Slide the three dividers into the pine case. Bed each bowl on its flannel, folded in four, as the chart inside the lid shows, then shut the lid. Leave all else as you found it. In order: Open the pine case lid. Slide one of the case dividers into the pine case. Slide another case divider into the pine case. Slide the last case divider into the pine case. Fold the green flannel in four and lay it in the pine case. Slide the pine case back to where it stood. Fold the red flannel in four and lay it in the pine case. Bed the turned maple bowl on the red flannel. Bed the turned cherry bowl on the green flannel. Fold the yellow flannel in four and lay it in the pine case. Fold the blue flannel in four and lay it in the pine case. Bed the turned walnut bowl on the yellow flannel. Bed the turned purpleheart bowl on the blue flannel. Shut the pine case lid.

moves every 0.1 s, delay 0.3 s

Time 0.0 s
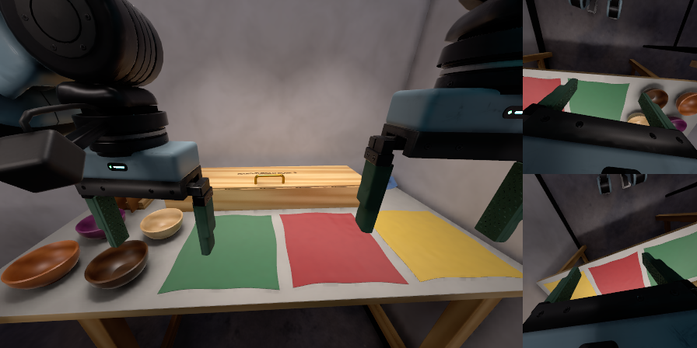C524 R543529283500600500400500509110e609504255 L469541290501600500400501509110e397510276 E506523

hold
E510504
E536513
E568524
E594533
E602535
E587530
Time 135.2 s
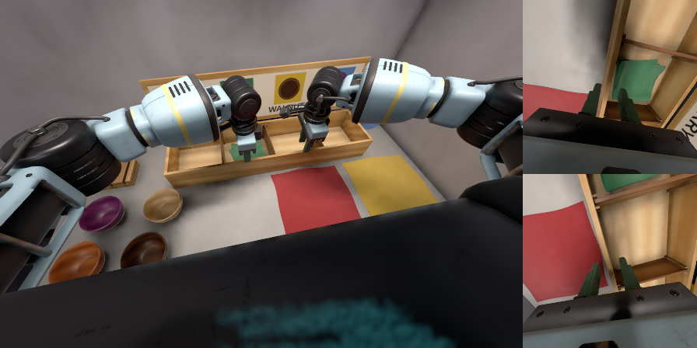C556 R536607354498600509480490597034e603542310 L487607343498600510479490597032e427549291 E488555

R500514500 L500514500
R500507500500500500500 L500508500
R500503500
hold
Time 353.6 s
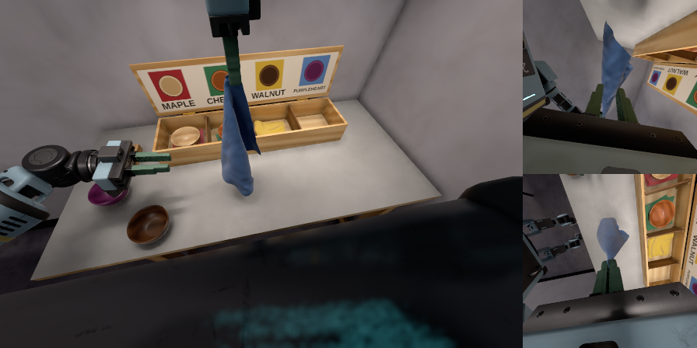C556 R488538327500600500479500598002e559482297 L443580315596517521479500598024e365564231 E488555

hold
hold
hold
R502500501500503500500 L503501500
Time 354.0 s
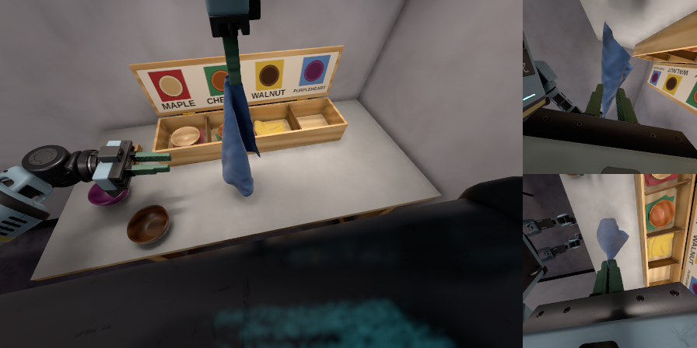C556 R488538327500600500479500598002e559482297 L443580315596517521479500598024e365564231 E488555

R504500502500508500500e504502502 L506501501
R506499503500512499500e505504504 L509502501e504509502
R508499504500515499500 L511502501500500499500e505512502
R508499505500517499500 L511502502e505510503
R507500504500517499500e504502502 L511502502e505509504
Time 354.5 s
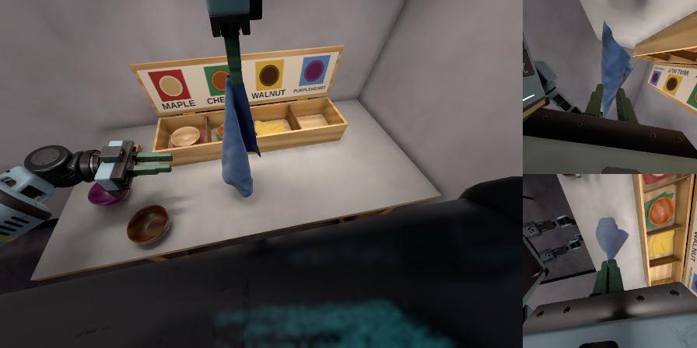C556 R489537327500600500485500599002e560482297 L445580315596517521479500598024e366564232 E488555

R507499504500516499500e505505505 L511503502e505509504
R508500504500516499500e504503503 L512504502500500499500
R508500504500517499500 L511502502
R508499504500517498500 L511502501
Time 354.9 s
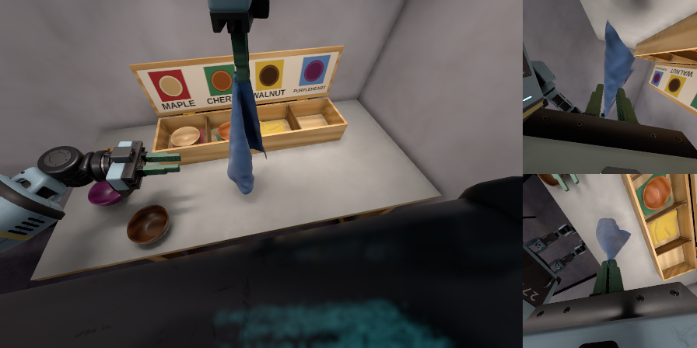C556 R492537329502600499509500600002e562483298 L449582316597516520479500598024e368569233 E488555

R507499504500516498500e503501501 L511503501
R507500504500516499500e505504504 L511503502500500499500
R508500504499517499500e505503502 L512503503
R508500504499517499500 L512504502
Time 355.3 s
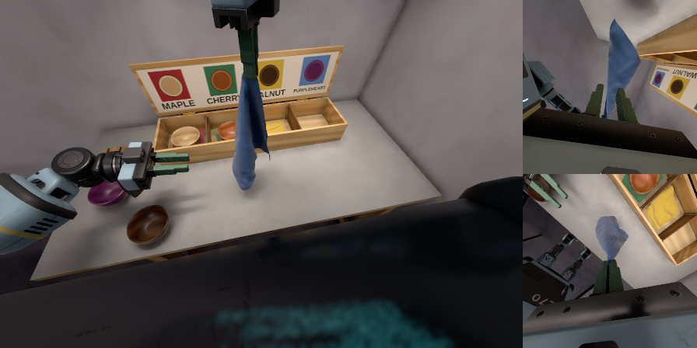C556 R496537331503600499534500594002e563483298 L454583316597515520479500598024e370572235 E488555

R508499504500517499500 L511502501
R508499503500516499500 L511502501501500499500
R508500503499516499500e506502501 L512503501
R508500504499517500500e508505504 L512503502
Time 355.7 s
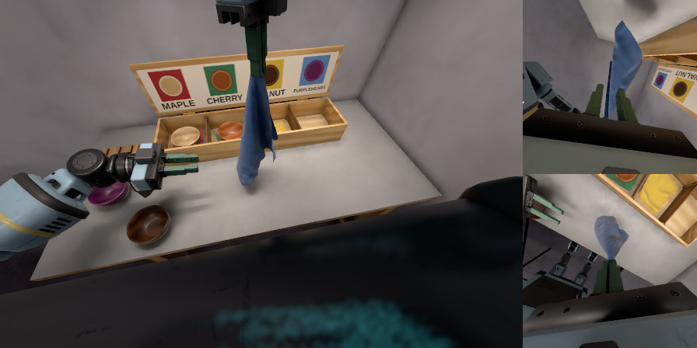C556 R499537333504600497557500582002e565484299 L460584317597515520479501598024e372574238 E488555

R509500504499517500500e507504504 L511502502
R509499504499516499500 L511503502500500499500
R508499503499516499500 L511503502
R508499503499517499500 L512503502
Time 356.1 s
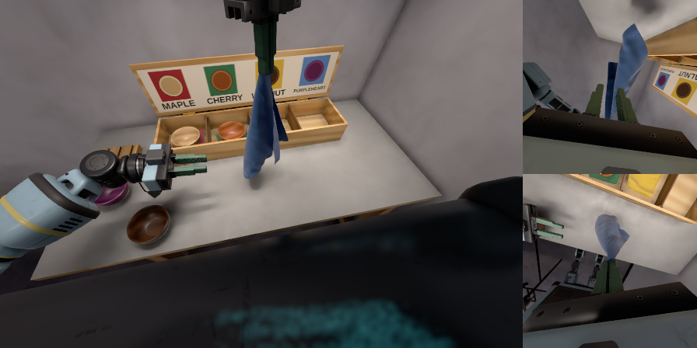C556 R502537335504600495576501566002e567485299 L465585318597513520479500598024e374576240 E488555

R508499504500517499500 L512502502
R508500504500516499500e508505503 L511503501
R508500504499516500500 L511503501500500499500
R508501504499517500500 L511503502
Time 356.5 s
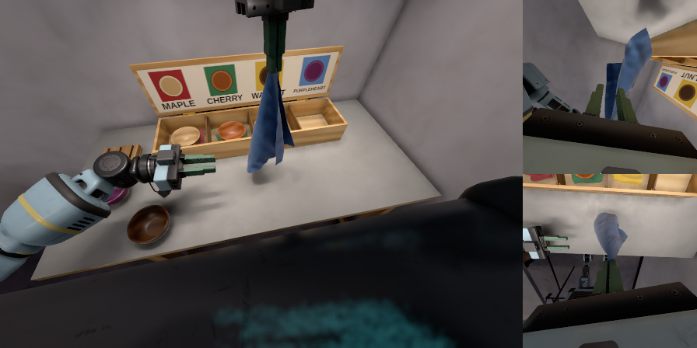C556 R506536336503600492590500544002e570485299 L470587319597512520479500598024e376578243 E488555

R507500502499517500500 L512503502
R506499501499516500500 L512502502
R506499502499516500500e506502501 L511502502500499499500
R505500502499517500500e507505503 L511503502
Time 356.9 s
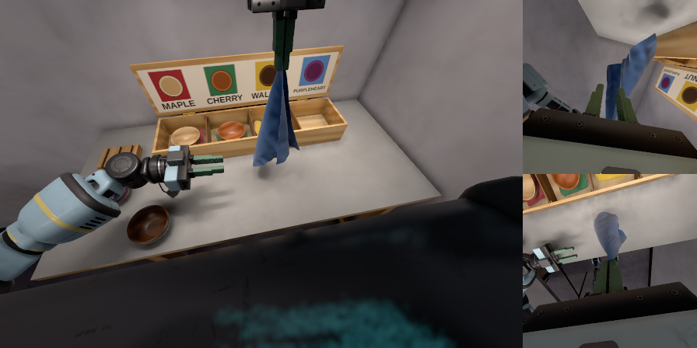C556 R510536338502600490598500520002e573486300 L475588320597512520479500598024e379580245 E488555

R505501501498517500500e507504502 L511504501
R506500501498517500500 L511502502
R506500501499517500500 L512502502501500499500e506502507
R505500501499516500500e507502500 L512503501
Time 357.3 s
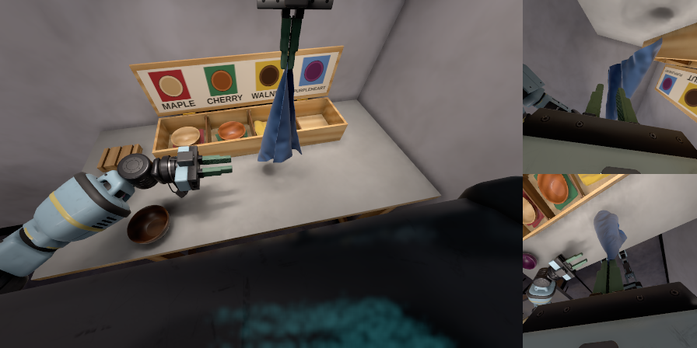C556 R512536339499599489600501495002e575487300 L480589321597511521479500598024e382582247 E488555

R505499502499516500500e509506502 L511503502
R505500502499516500500 L511502502
R505501501499513500500 L509502501
R503499501500509500500 L506500501500500499500
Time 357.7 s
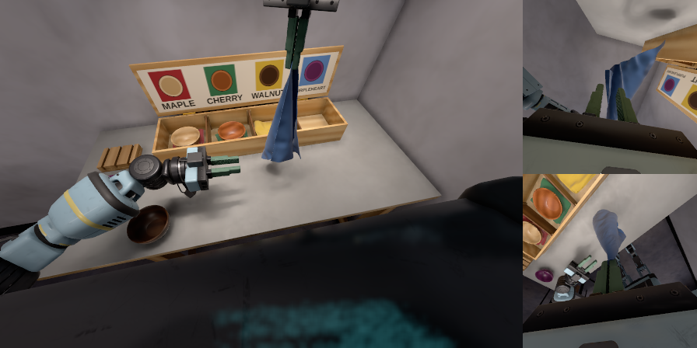C556 R515536339496599487595500470002e579487300 L485590322597510521479500598024e384583250 E488555

R501500500500505500500 L503501500
R500500500
hold
hold
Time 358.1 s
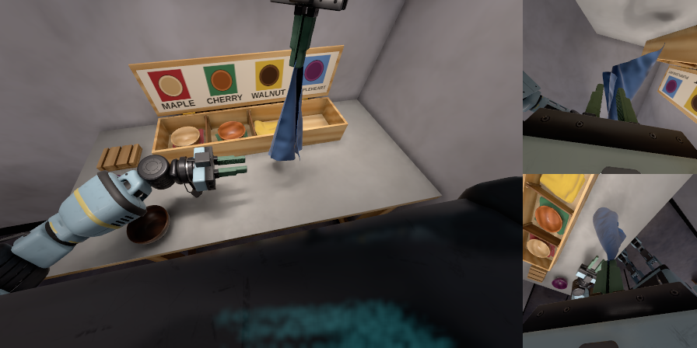C556 R517536340493599487588500452002e581488300 L489591322597509521479500598024e386584252 E488555

hold
hold
hold
hold
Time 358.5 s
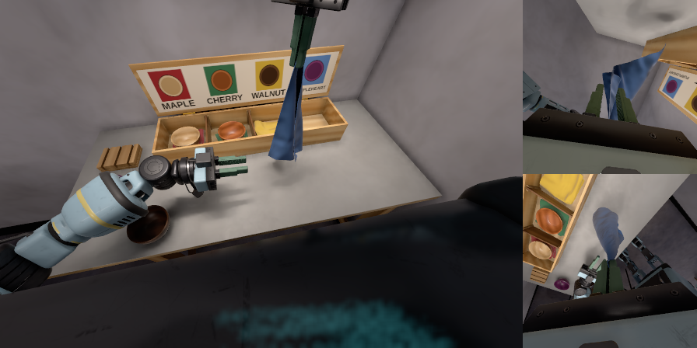C556 R517536340493599487587500450002e581488299 L489591322597509521479500598024e387585252 E488555

hold
hold
hold
hold
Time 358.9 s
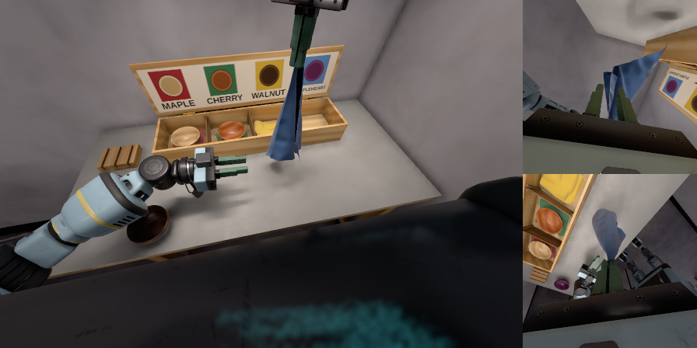C556 R517536340493599487587500451002e581488300 L489591322597509521479500598024e387585252 E488555

hold
hold
hold
hold
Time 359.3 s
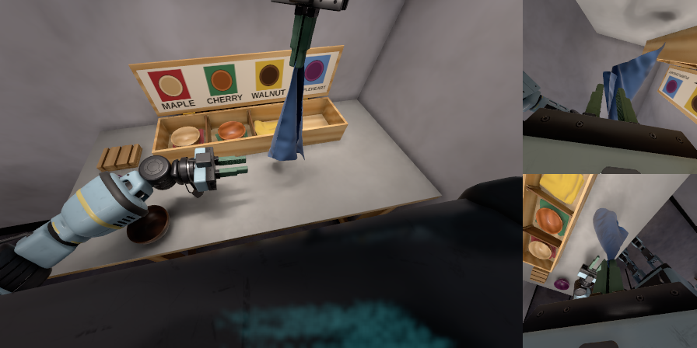C556 R517536340493599487587500451002e581488300 L489591322597509521479500598024e387585252 E488555

hold
hold
hold
hold
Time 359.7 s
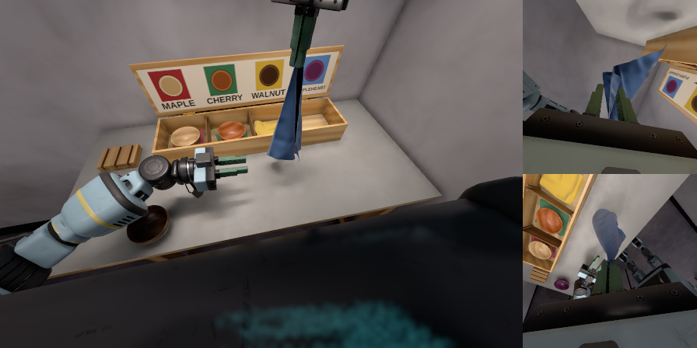C556 R517536340493599487587500451002e581488300 L489591322597509521479500598024e387585252 E488555

hold
hold
hold
hold
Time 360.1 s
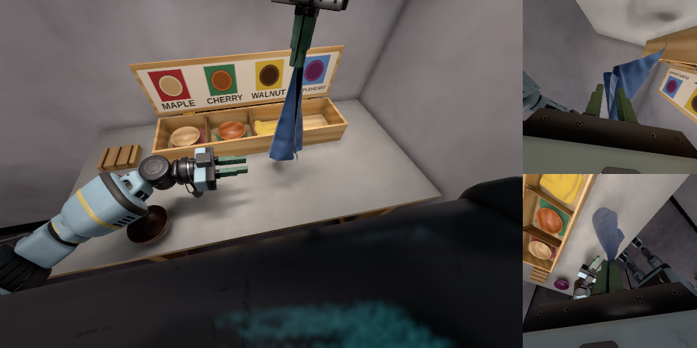C556 R517536340493599487587500451002e581488300 L489591322597509521479500598024e387585252 E488555

hold
hold
hold
hold
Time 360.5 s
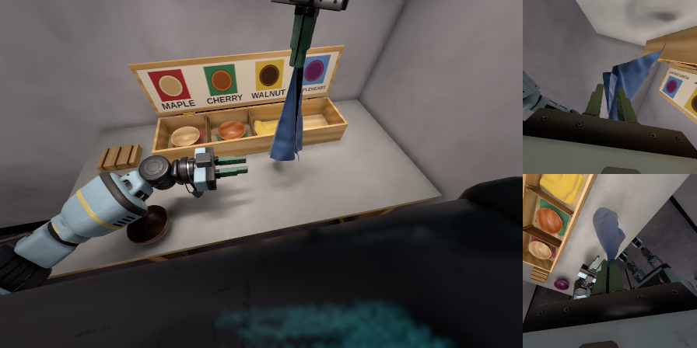C556 R517536340493599487587500451002e581488300 L489591322597509521479500598024e387585252 E488555

hold
hold
hold
hold
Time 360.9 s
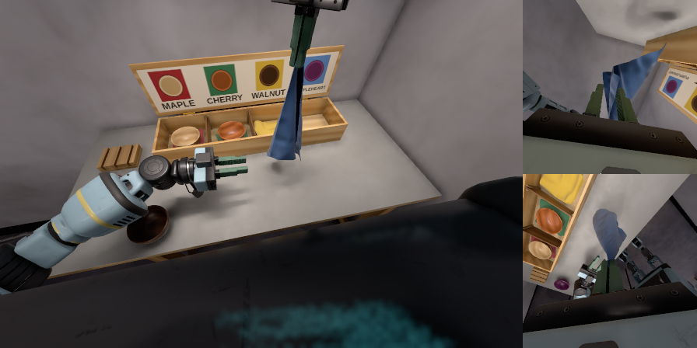C556 R517536340493599487587500451002e581488300 L489591322597509521479500598024e387585252 E488555

hold
hold
hold
hold
hold
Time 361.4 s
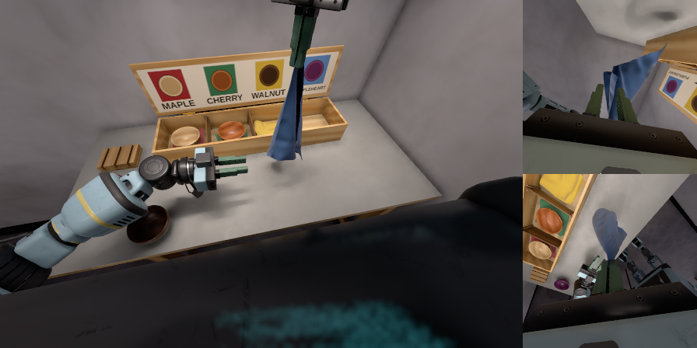C556 R517536340493599487587500451002e581488300 L489591322597509521479500598024e387585252 E488555

hold
hold
hold
hold
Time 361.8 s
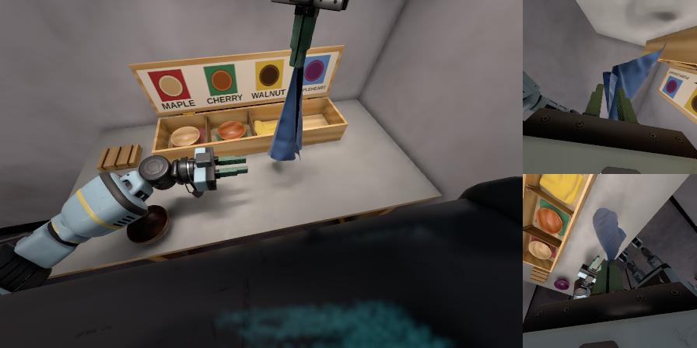C556 R517536340493599487587500451002e581488300 L489591322597509521479500598024e387585252 E488555

hold
hold
hold
hold
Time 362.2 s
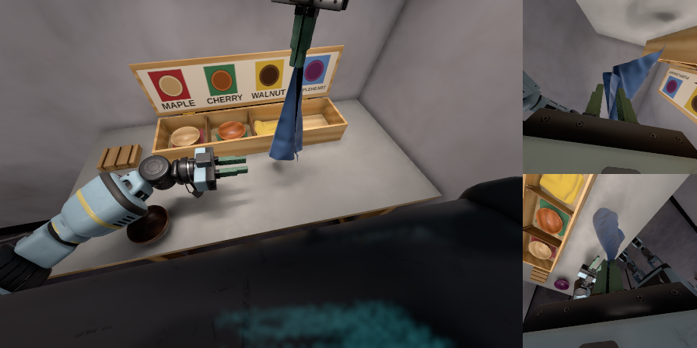C556 R517536340493599487587500451002e581488300 L489591322597509521479500598024e387585252 E488555

hold
hold
hold
hold
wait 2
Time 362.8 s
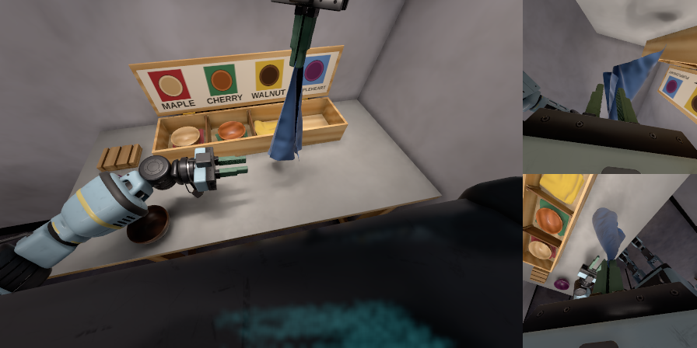C556 R517536340493599487587500451002e581488300 L489591322597509521479500598024e387585252 E488555

hold
hold
hold
hold
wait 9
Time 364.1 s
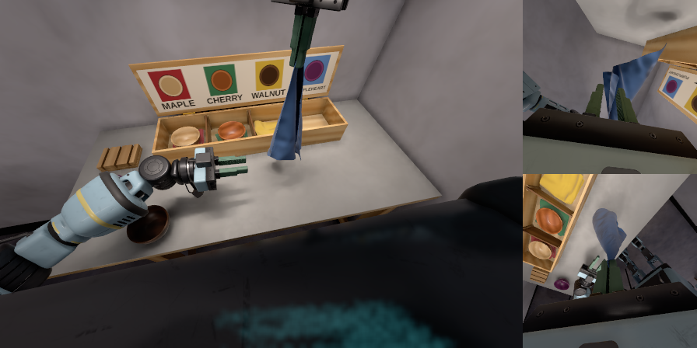C556 R517536340493599487587500451002e581488300 L489591322597509521479500598024e387585252 E488555

hold
hold
hold
hold
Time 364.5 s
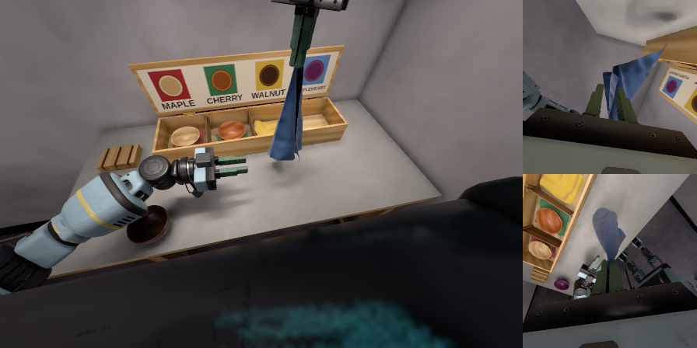C556 R517536340493599487587500451002e581488300 L489591322597509521479500598024e387585252 E488555

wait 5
L503499504500503500500
L507498508500507500500
L512497513500511500500
L515497515500513500500
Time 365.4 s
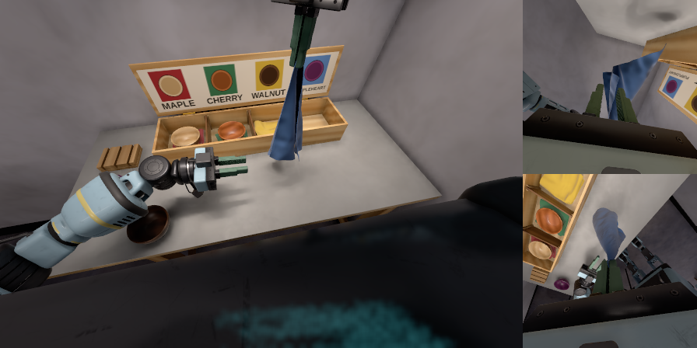C556 R517536340493599487587500451002e581488300 L489591322597509520479500598024e387585252 E488555

L520497513500513500500
L525498509500511501500e530493527
L533500505e527496521
L536502502e524500514
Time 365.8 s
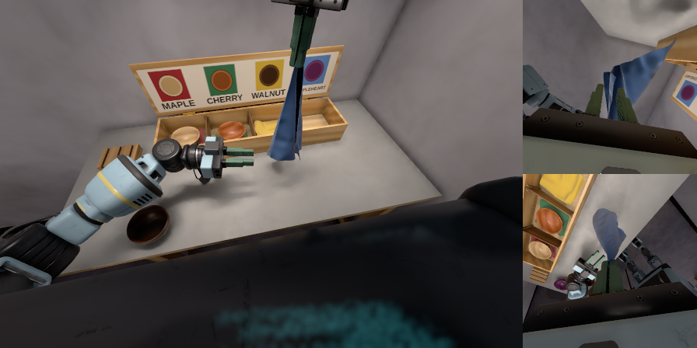C556 R517536340493599487587500451002e581488299 L495590328600509504496500600024e395585261 E488555

L531504499500500500500e519503508
L523501499e514501506
L512501499
L503500500
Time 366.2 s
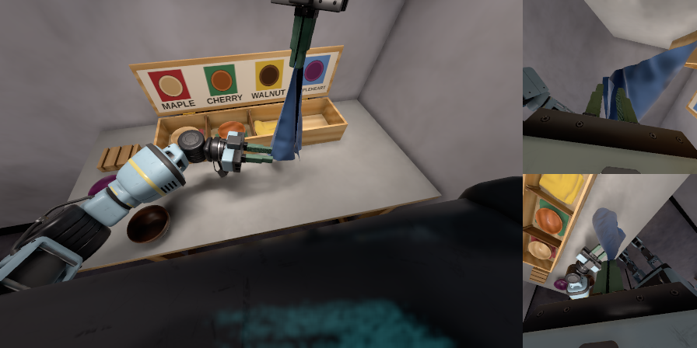C556 R517536340493599487587500451002e581488300 L509591330599509496504500600024e407584270 E488555

hold
hold
L500500500500500500476
hold
hold
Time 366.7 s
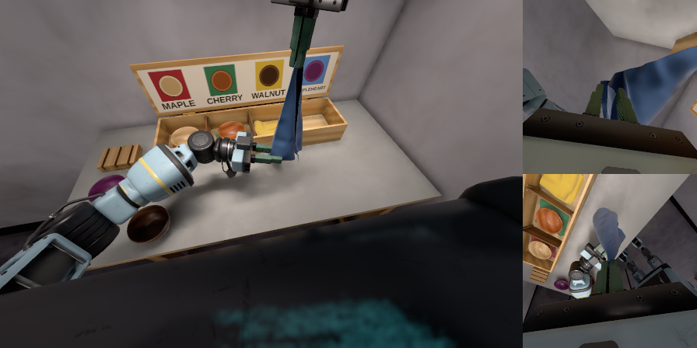C556 R517536340493599487587500451002e581488300 L513591330599509496504500600024e411584272 E488555

hold
hold
hold
hold
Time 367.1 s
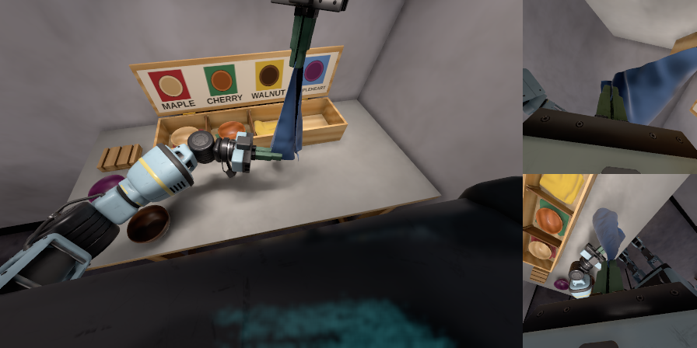C556 R517536340493599487587500451002e581488300 L513591330599509496504500600002e411584272 E488555

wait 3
R504502502499502501500 L499498501500499503500
R509504503498504501500 L497495503500498507500
R515507506498506502500 L496491506500497512500
R518509507497507502500e517512503 L494490507500497515500
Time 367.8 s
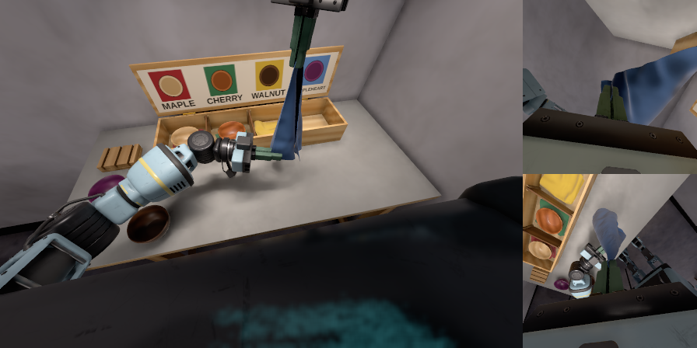C556 R517536340492599487587500450002e581488300 L513591330599510496504500600002e411584272 E488555

R520509508497508502500e520517505 L493488507500497516500
R519510508497509502500 L494489507500497516500
R519510508497508503500 L494489508500497516500
R518512508496508503500 L494492508499496517500
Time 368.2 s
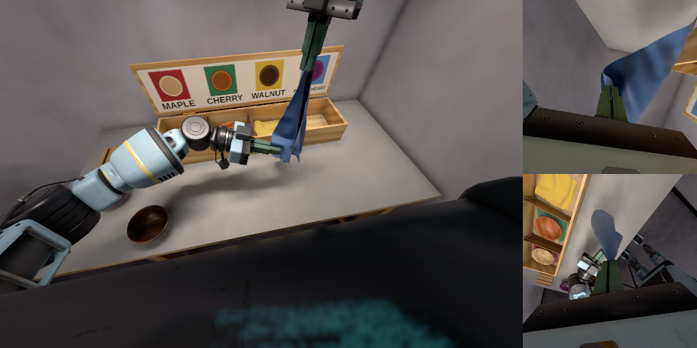C556 R523539343488598484582500442002e587491300 L511587333596528501499500600002e406574276 E488555

R518513508496508503500 L495491508499496517500e502456512
R518514508496507504500 L496492508499497516500e507458511
R518514508496507504500 L496492508499497516500
R517514508496507504500 L495491508499497516500
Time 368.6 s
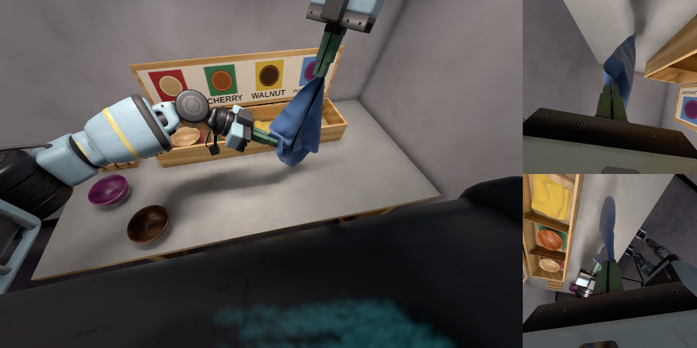C556 R532544347482596481574500432002e594497302 L508582336586551505493501600002e404556282 E488555

R516516508496507504500 L495492508499496516500
R516517508497507505500 L495491508499496516500
R516518507497507505500 L495491507498497517500
R515518507496507504500 L496493506498497517500
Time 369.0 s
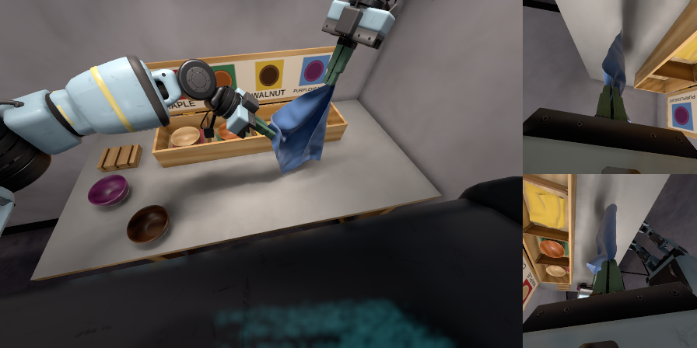C556 R539551350474594477566500425002e600502302 L506578340571570508489501599002e408539286 E488555

R515518507497506504500 L497493506498498516500
R514519506497506505500 L496493506497498516500e528477503
R513519506497507505500 L496492505497497516500e530477502
R513519506497507504500 L496492504498497516500
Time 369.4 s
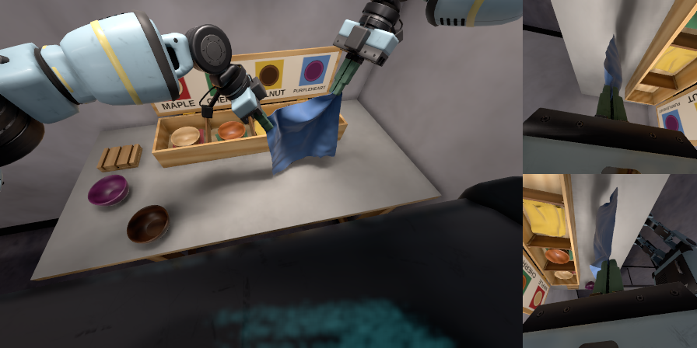C556 R546558354465590475558500419002e606509302 L504574343551585509483500599002e416527288 E488555

R511515505498505503500 L497494503499498513500
R508512503499504503500 L498496503499499509500
R504506502 L498498502499499505500
R501502500
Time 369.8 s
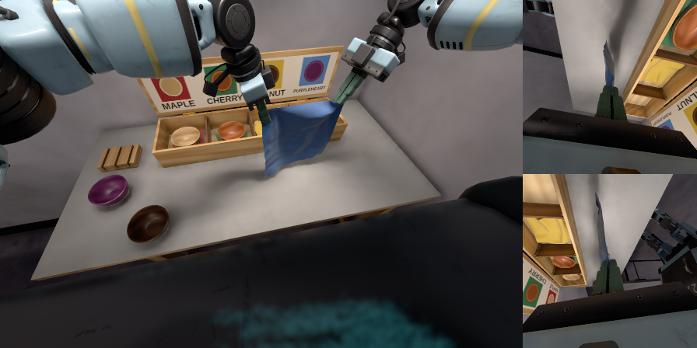C556 R552567356456586475550500413002e610515301 L503571345530595506480500598002e429518289 E488555

L499500500500500500500
hold
hold
hold
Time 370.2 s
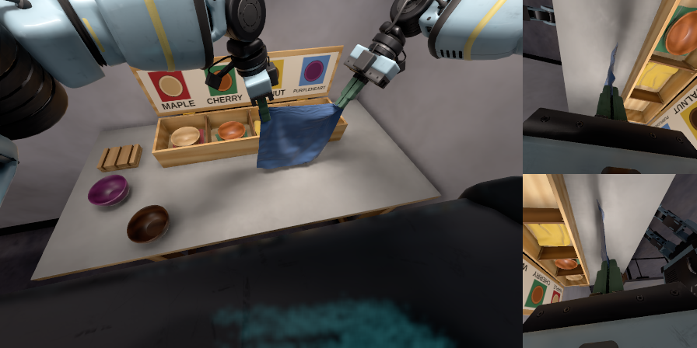C556 R553569357454585475548501412002e612517301 L502570345524597505479500598002e434516289 E488555

hold
hold
hold
hold
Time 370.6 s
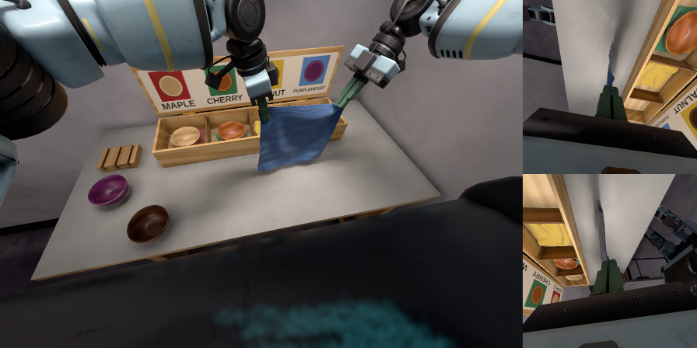C556 R553569357454585475548501412002e612517301 L502570345524597505479500598002e434516289 E488555

hold
hold
hold
hold
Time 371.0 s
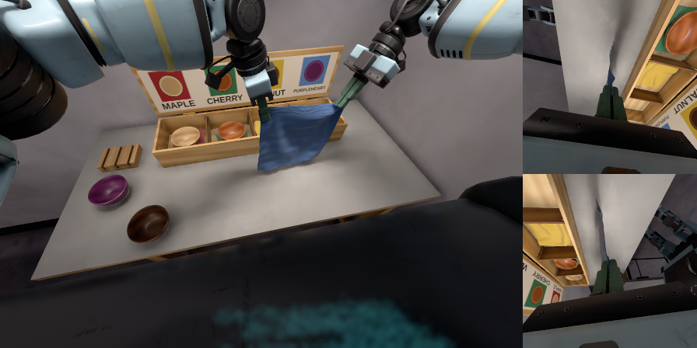C556 R553569357454585475548501412002e612517301 L502570345524597505479500598002e434516289 E488555

hold
hold
hold
hold
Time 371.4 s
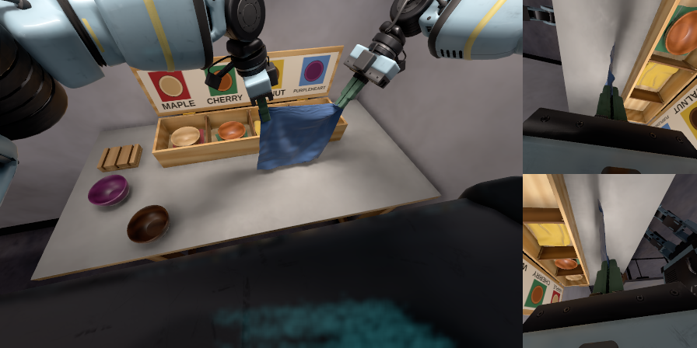C556 R553569357454585475548501412002e612517301 L502570345524597505479500598002e434516289 E488555

hold
hold
hold
hold
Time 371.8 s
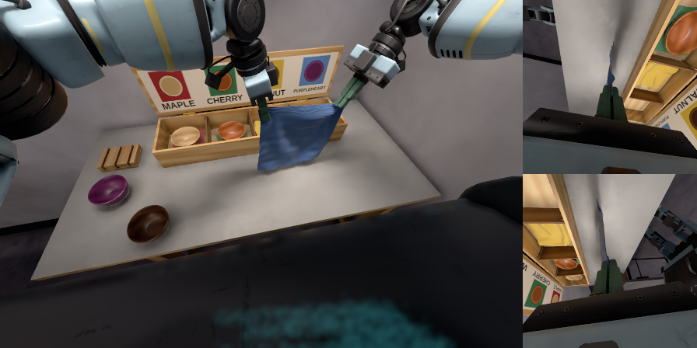C556 R553569357454585475548501412002e612517301 L502570345524597505479500598002e434516289 E488555

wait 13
R500505501 L500505501
R501509502 L499509501
R501511500 L500512499
R501512496 L500512496
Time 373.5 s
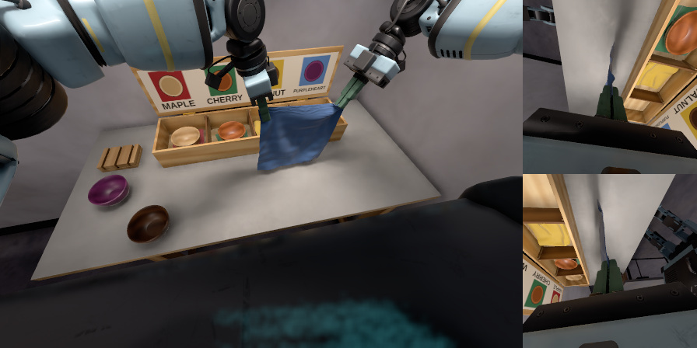C556 R553569357454585475548501412002e612517301 L502570345524597505479500598002e434516289 E488555

R502515490 L501514489
R504517484e512502492 L503516484e490500498
R505521478e516506488 L504521479e491500499
R506524474e521515486 L505524474e491501499
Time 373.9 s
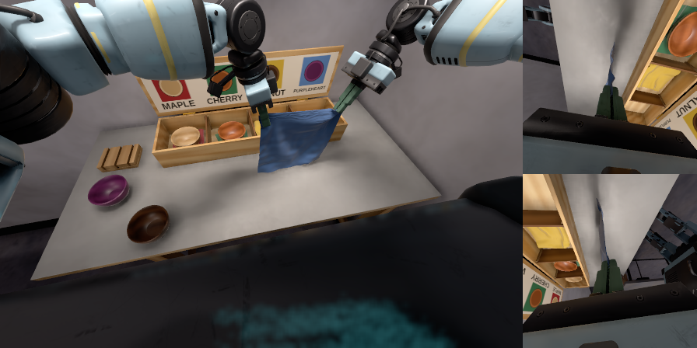C556 R553574356454585475548501412002e613519301 L502575345524597505479500598002e433518290 E488555

R507528472 L505527471
R507530470 L505529470
R506530470 L505530469
R506530470 L505530469e499504501
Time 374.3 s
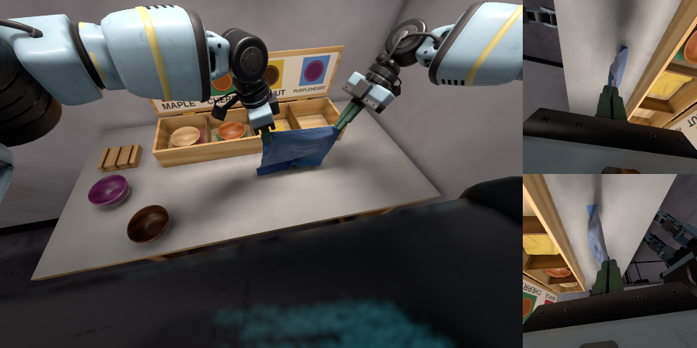C556 R555583348454585475548500412002e620522296 L504584336524597505479500598002e429519289 E488555

R506527472e515517484 L505528472e501503501
R506525474 L505524475e502504501
R505519480 L504518479e503504501
R504514486 L502514485e502503501
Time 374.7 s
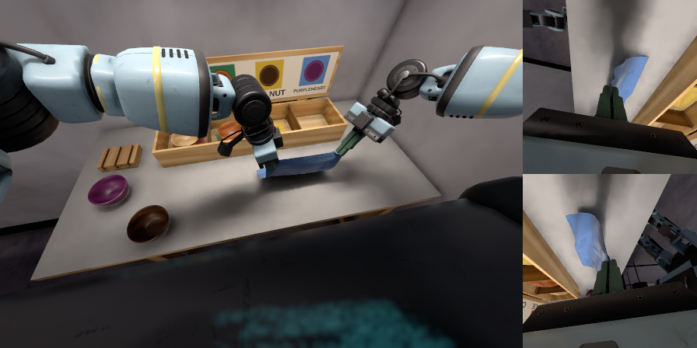C556 R558596334454585476548501412002e629528288 L507597322524597505479500598002e427521289 E488555

R502507493 L501507492e502502501
hold
hold
L499500500
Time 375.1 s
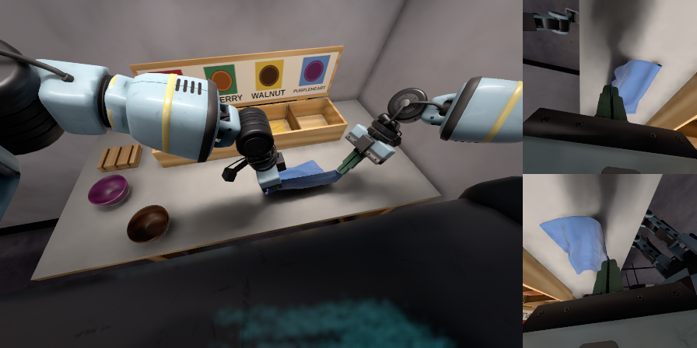C556 R560605325454585476548501412002e633533283 L509606313524597505479500598002e428523290 E488555

hold
R501501499
R502501495 L500500495
R503501491 L501501490
R504501485 L502501485
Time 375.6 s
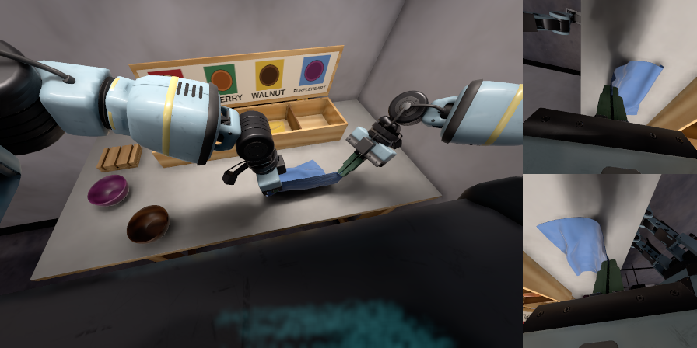C556 R560605325454585475548501412002e633533283 L509606313524597505479500598002e429523290 E488555

R505501482 L503501481
R505500481 L503500480e505493499
R505500481e509508484 L503500481e504491498
R504500484 L502500484
